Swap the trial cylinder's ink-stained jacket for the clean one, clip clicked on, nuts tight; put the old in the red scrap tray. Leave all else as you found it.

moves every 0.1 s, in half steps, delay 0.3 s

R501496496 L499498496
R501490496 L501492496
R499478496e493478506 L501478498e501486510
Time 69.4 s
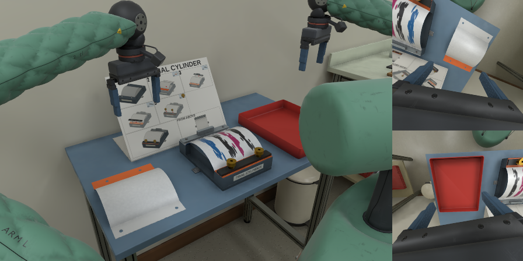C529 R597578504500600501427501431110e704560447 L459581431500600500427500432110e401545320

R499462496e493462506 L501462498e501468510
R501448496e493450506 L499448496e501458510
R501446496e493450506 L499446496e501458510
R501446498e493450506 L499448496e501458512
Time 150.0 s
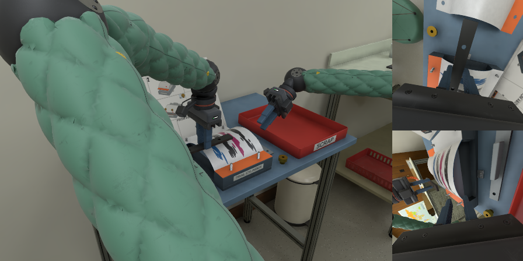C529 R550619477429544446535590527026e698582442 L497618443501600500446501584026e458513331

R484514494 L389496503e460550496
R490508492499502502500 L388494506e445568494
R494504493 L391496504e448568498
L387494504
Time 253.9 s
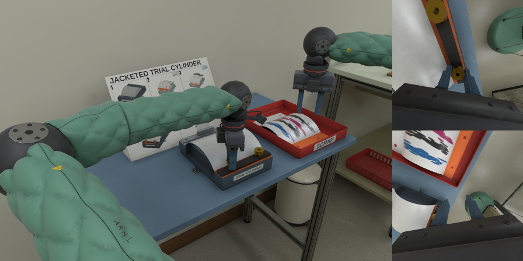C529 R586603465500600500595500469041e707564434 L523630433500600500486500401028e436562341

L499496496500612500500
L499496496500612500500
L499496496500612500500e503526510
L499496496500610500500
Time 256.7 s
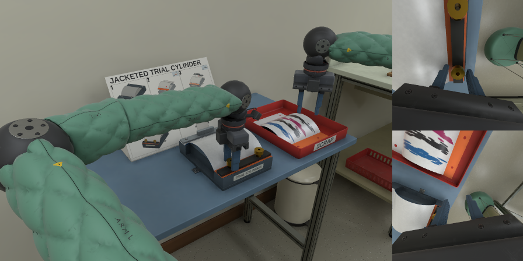C529 R586603465500600500595500469041e707564434 L523630433500600500551500414041e437557341

L499496496502390499500
L499496498500392500500
L499498498500390500500e521474507
L499496498501388502500
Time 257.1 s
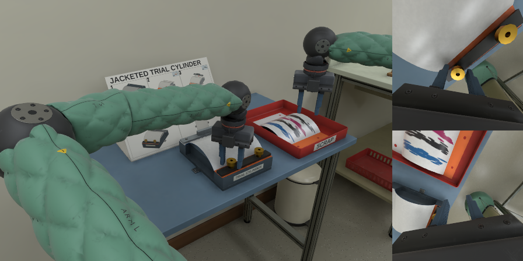C529 R586603465500600500595500469041e707563434 L523630433500600500598500478041e439551340

L501496496500388500500
L501496496500390500500
L499496498500390500500e525468508
L499498498500390500500
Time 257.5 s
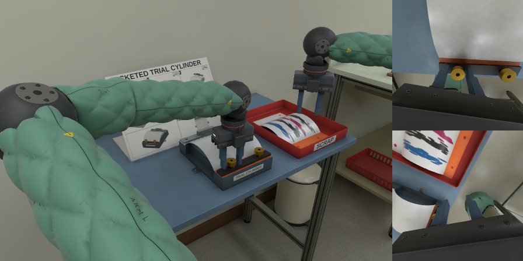C529 R586603465500600500595500469041e707564434 L523630433500600500582500557041e443543340

L499496498500390500500
L501498496500390500500
L499496496500388500500e538460509
L499496496500398500474
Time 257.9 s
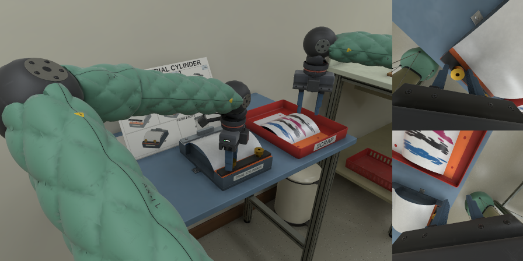C529 R586603465500600500595500469041e707564434 L523630433500600500516500599041e447534339

L499496498500438500500
L499498498500490500500
L498496499500548500500
L499496496500590500500
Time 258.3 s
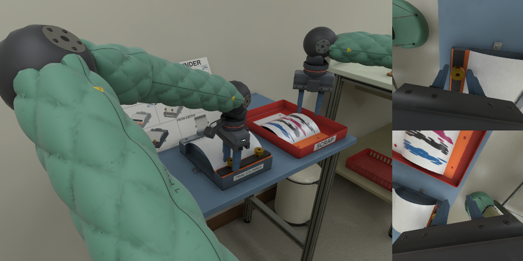C529 R586603465500600500595500469041e707564434 L523630433500600500451500587031e454525338

L499496496500606500500
L499496496500610500500
L499496496500612500500
L499496496500612500500e481554513
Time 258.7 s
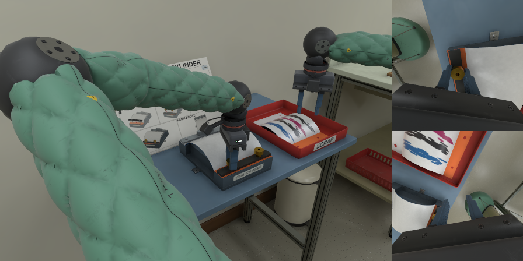C529 R586603465500600500595500469041e707564434 L523630433500600500502500600029e449532339

L499496496500612500500
L499496496500612500500
L499496496500610500500e487548514
L499496496499612498500
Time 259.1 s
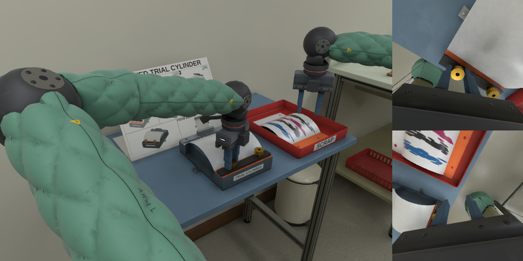C529 R586603465500600500595500469041e707564434 L523630433500600500575500567029e443542339

L499496496499612498500
L499496496500612500500e493544514
L499496496500610500500
L499496496500610500500
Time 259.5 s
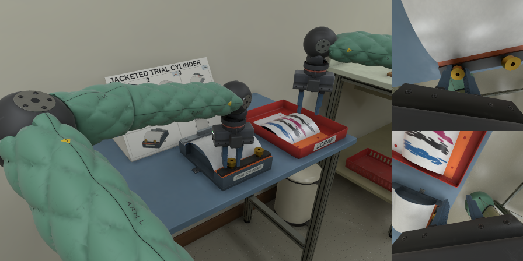C529 R586603465500600500595500469041e707564434 L523630433500600500600500492029e440550340

L499496496500612500500e495542512
L499496496500610500500
L499496496500612500500e499532511
L499496496500610500500
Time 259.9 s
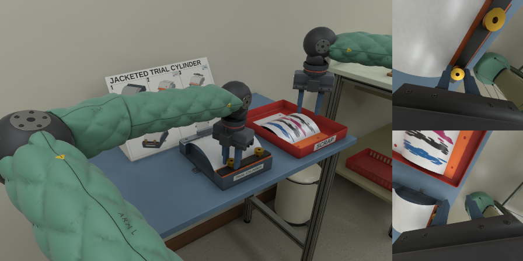C529 R586603465500600500595500469041e707564434 L523630433500600500562500422028e437557341

L499496496500612500500
L499496496500610500500
L499496496498608501500e504530514
L499496496498610501500
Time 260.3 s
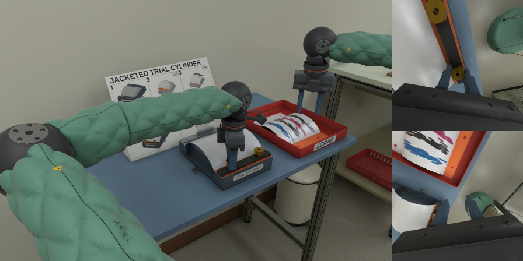C529 R586603465500600500595500469041e707564434 L523631433500600501484500401028e436563341

L499496496500612500500
L499496496500610500500e506526513
L499496496500612500500
L499496496500610500500
